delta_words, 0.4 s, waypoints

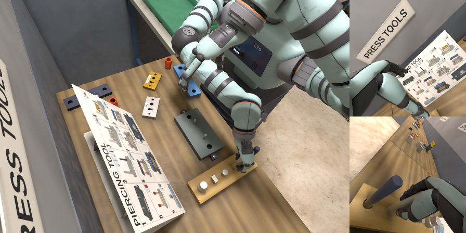R 270 653 240, 0 100 0, 15 0 -99, 14, tips 13 23 105, 20 49 106, 5 49 106. L 85 320 305, 0 100 0, 82 0 57, 81, tips 13 10 103, 18 -89 104, 3 -90 105. Base. Camera 741, 7 85 53, 100 -9 0

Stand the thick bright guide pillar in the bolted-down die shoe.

R left 1 up 6 away 1 tipaway 0 close 14t502519494i499492496m499492496 L right 0 tipaway 0
